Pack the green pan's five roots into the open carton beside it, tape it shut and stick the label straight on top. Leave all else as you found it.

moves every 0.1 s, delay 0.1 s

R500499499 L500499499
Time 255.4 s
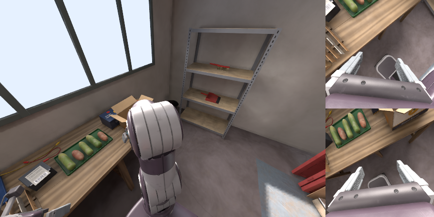C537 R450633350464589528575510565094e490541281 L391642271499590544599495512094e430545211 E439537

R500497499 L500497499
R500492499e500492500 L500492499e500493500
R501485499e500484501 L500485499e499484501
R501478499e500479500 L500478500e500479500
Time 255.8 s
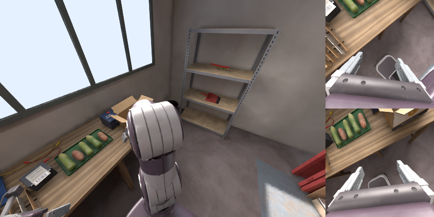C537 R449632350464589528575510565094e491542280 L391641271499590544599495512094e431546210 E439537

R500473500e501479497 L501474500e502478498
R500473499e501479497 L501474499e503478498
R500476499e500479499 L500476499e501478499
R500480499e500479501 L500479499e499479500
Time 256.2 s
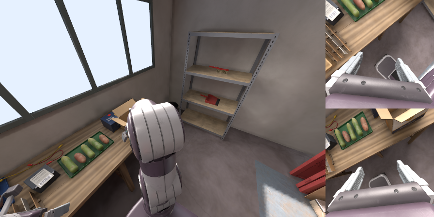C537 R449631350464589528575510565094e491542279 L391640271499590544599495512094e431545210 E439537

R500480500e500479501 L500480500e499479501
R500479500e500479500 L500479500e500479500
R501478499e500479500 L501479499e500480500
R501478499e500478500 L501479499e500479500
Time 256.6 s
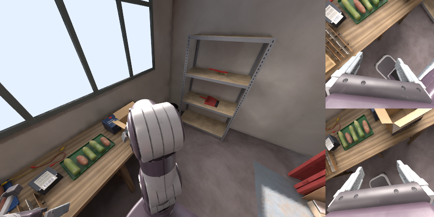C537 R449631350464589528575510565094e491542279 L391640271499590544599495512094e431545210 E439537

R500479499e500478501 L500478499e500478500
R500482499e499479502 L500481499e498479501
R500488499e499482504 L500488499e497483503
hold
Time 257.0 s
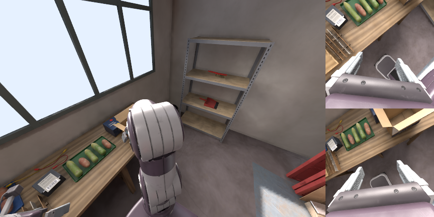C537 R449632350464589528575510565094e491542280 L391641271499590545599495512094e431545210 E439537

hold
hold
hold
hold
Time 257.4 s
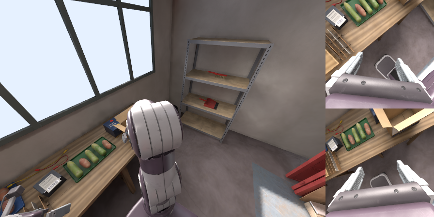C537 R450633350464589528575510565094e490540281 L391642271499590544599495512094e430545211 E439537

hold
B502496500
B504489499
B507481499
B510475499
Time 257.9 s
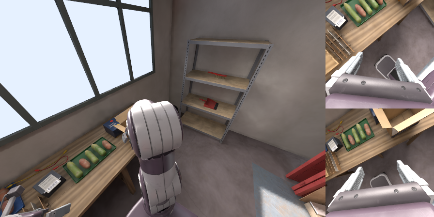C537 R450632350464589529575509565094e491541282 L391642272499589545599495512094e431545212 E439537

B513469498
B515463497
B517457497
B519452497
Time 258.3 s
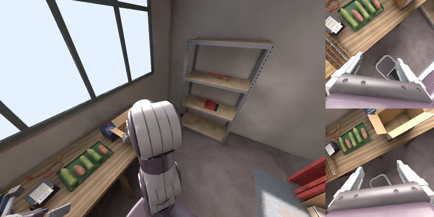C537 R450633350464589528575510565094e490540281 L391642271499590545599495512094e430545211 E439537

B521447497
B522443497
B524439496
B525436496
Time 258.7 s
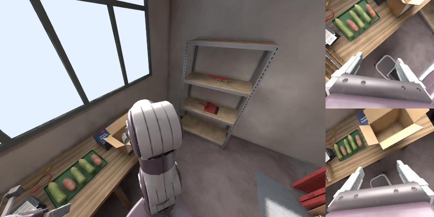C537 R450633350464589528575509565094e491541281 L391642271499589545599495512094e430545211 E439537

B526434496
B527432496
B527431496
B527432496
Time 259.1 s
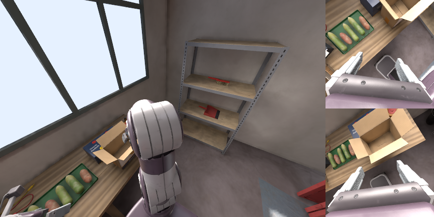C537 R450633350464589528575510565094e490540281 L391642271499590545599495512094e430545211 E439537

B527432496
B527433496
B526435496
B525438496
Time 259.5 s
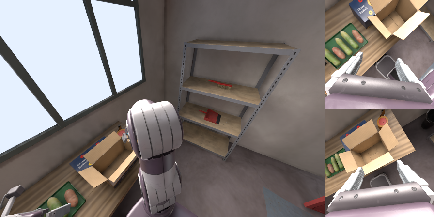C537 R449633350464589528575510565094e490540280 L391642271499590544599495512094e430545210 E439537

B523442496
B521445496
B519450497
B518454497
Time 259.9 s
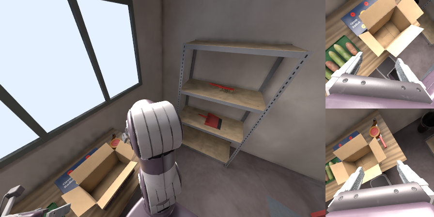C537 R449633349464589528575510565094e490540279 L391642271499590544599495512094e430545209 E439537

B516461498
R500498498 B513467498
B511473498
B508480499
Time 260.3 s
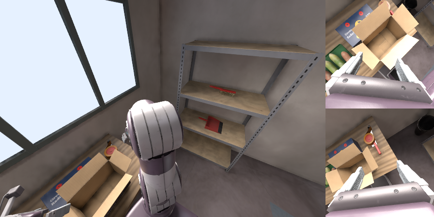C537 R449633349464589528575510565094e490540279 L391642270499590544599495512094e430545209 E439537

B505487499
B502494500
hold
hold
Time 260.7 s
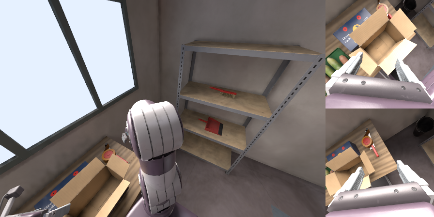C537 R449633349464589528575510565094e490540279 L391642270499590544599495512094e430545209 E439537

hold
hold
hold
E503501
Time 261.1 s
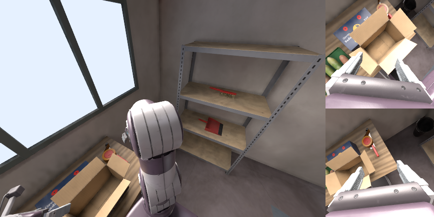C537 R450633350464589528575510565094e491540281 L391642271499590545599495512094e430545211 E439537

E520505
E548511
E581518
E612525
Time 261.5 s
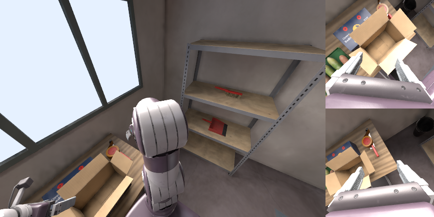C538 R458632353466589531579510560094e494540281 L395642278502590544600495506094e429544215 E443538

E635531
E648534
E649534
E638532
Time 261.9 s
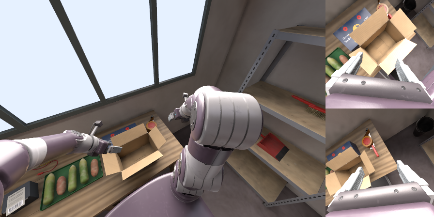C545 R527629354486589543599510512094e522537274 L435639322524590538589495455094e433541250 E473545

E616527
E586520
E550511
hold
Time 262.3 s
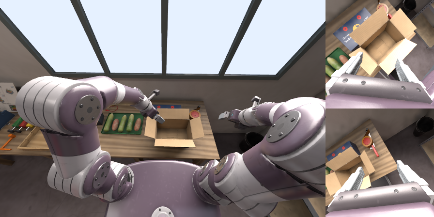C552 R588626321510589545591510461094e543534254 L492636340540590520554495416094e454538278 E503552

hold
hold
hold
hold
hold
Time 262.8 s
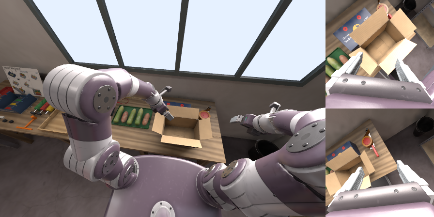C553 R595626313514589544588510453094e545534250 L501635340541590517547495412094e458538282 E508553

L490507503501497500500
L480516508501493500495
L469525513502490499500
L462532516503487499497
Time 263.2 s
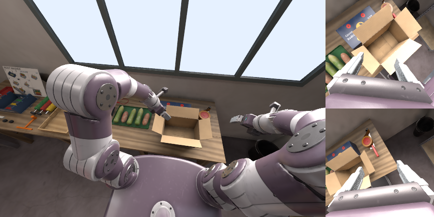C553 R595626313513589544588510453094e545534250 L496640342540589521552496415089e458539283 E508553

L457535518503486499500
L457535518503485499497
L457535518503485500500
L456535517503485500497
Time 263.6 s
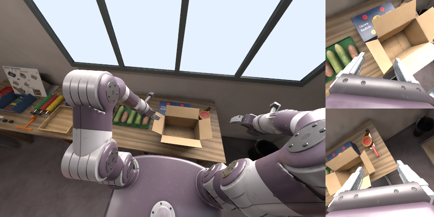C553 R595626313513589544588510453094e545534250 L478655350537587532569497427083e454546292 E508553

L456534518503485500500
L456535518503485500497
L456535518503485500500
L457535518504485500497
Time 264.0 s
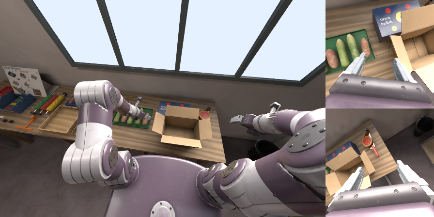C553 R595626313513589544588510453094e545534250 L460670358530586541582498443077e447559299 E508553

L457534518504485500500
L456534518503485500496
L456534518503485500500
L456534518504485500497
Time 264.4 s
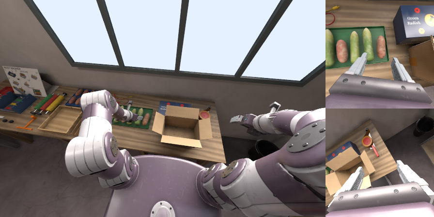C553 R595626313513589544588510453094e545534250 L441686365521584550592499462070e439574304 E508553

L456534518504485500500
L458532517503486500500
L466526513503488500500
L475518510502491501500
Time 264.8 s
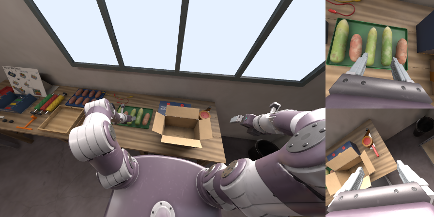C553 R595626313513589544588510453094e546534250 L424700372512582557598499481067e431591309 E508553

L487509505501495501500
hold
hold
hold
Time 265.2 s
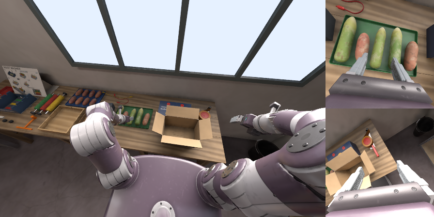C553 R595626313514589544588510453094e546534250 L419704374508581558599500487067e429597310 E508553

hold
hold
L500498500
hold
hold
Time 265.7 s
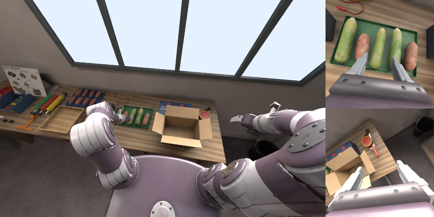C553 R595626313514589544588510453094e546534250 L419704375508581558599500487067e429597310 E508553

hold
L500506505501501500496
L499514511501502500494
L500521516500502500500
L500524519500502500500
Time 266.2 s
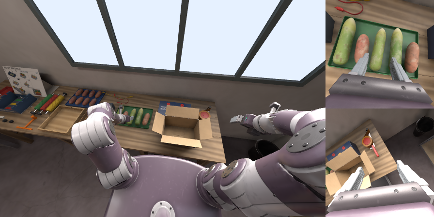C553 R595626313514589544588510453094e545534250 L419707377509581559599500486061e428600312 E508553

L501522517
L502519513500501500500
L502516511
L502515511
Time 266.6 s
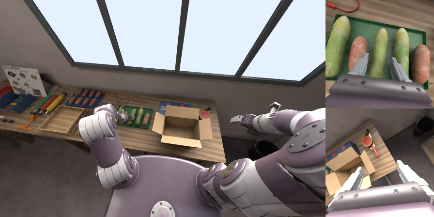C553 R595626313514589544588510453094e546534250 L419716384510581558599500483061e427610318 E508553

L502514511
L501513509501500500460
L501507505501500500460
L501502501500500500460
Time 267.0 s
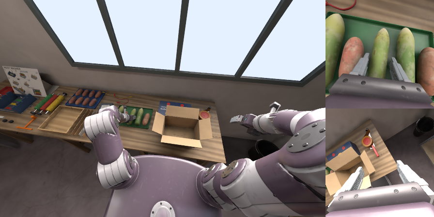C553 R595626313514589544588510453094e545534250 L420723389510581558599500483047e427617321 E508553

L501502499500500500490
L501502499500500500490
L501502499500500500490
hold
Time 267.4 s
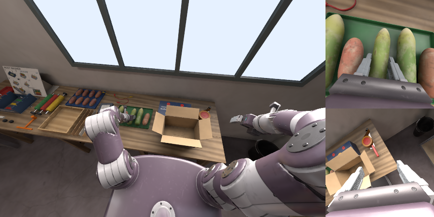C553 R595626313514589544588510453094e545534250 L420723390510581558599500483047e428618322 E508553

hold
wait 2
L500492499
L500480499
L500466501
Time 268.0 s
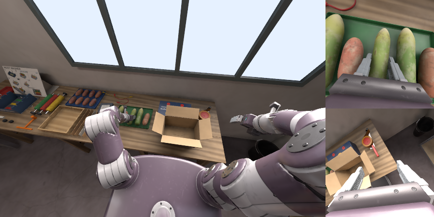C553 R595626313514589544588510453094e546534250 L420722389510581558599500483047e428617321 E508553

L503457498500501500500
L513453495500505500500
L525453491500510500500
L536458488500514500500
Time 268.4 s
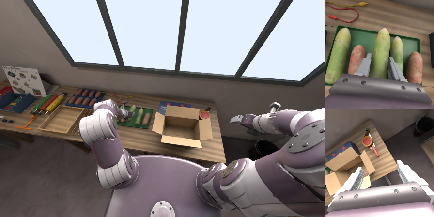C553 R595626313514589544588509453094e546534250 L422706389511581558598501481047e429602320 E508553

L542462486501516500500
L544466485501517499500
L545465484500518499500
L544465484500517500500
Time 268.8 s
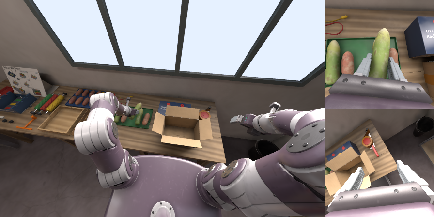C553 R595626313514589544588509453094e545534250 L438691383523580555592501460047e435586315 E508553

L545465484501517500500
L545466483501518499500
L544466483500518499500
L545466483500518500500
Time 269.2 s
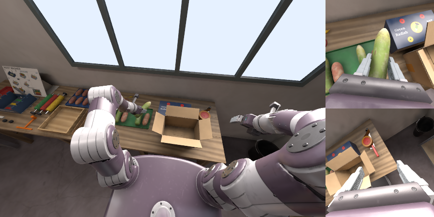C553 R595626313514589544588509453094e545534250 L456677377535580548579502439047e443573311 E508553

L546468483500518500500
L548473481501519499500
L550479480501520499500
L552486479501521500500
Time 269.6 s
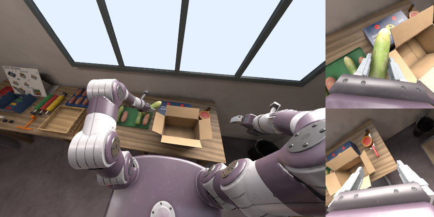C553 R595626313514589544588510453094e545534250 L476665370546580538561503421047e450563306 E508553

L552493479500521500500
L553497479500522499500
L553498478501522499500
L552498478501521500500
